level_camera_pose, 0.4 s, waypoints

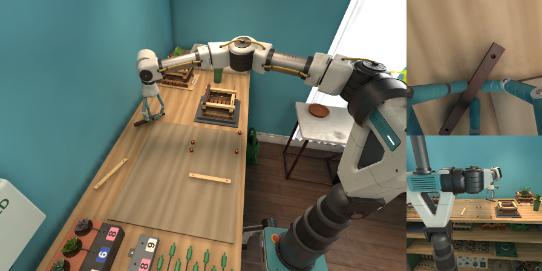R -229 701 807, -7 100 1, 58 5 -81, 19, tips 0 -17 199, 13 9 199, -13 9 199. Base. Camera 721, 2 71 70, 100 -3 0
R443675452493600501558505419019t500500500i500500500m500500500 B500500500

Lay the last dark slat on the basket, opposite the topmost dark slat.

R454659454493600501567505426002t500506498i495496498m505496498
